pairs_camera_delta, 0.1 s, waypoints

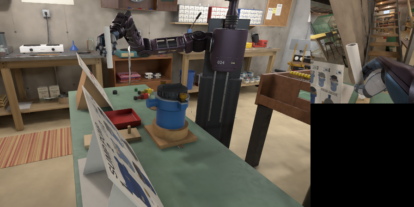R -174 -191 752, 26 89 -37, -92 12 -37, 15, tips 13 25 104, 20 53 105, 5 53 105, -9 35 48, -18 35 43. Base. Camera 1245, 3 -93 -37

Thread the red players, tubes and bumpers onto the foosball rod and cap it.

position x=+15 y=-30 z=+7 rotation rx=+0.3 ry=-0.7 rz=-0.4 grip=-14 thumb thumb_x=+1 thumb_y=+11 thumb_z=-3 index index_x=-1 index_y=-4 index_z=-1 middle middle_x=-1 middle_y=-6 middle_z=-1 ring ring_x=+0 ring_y=+1 ring_z=-1 little little_x=+0 little_y=+0 little_z=+0 | base forward=+1 left=+0 turn_left=+0.0
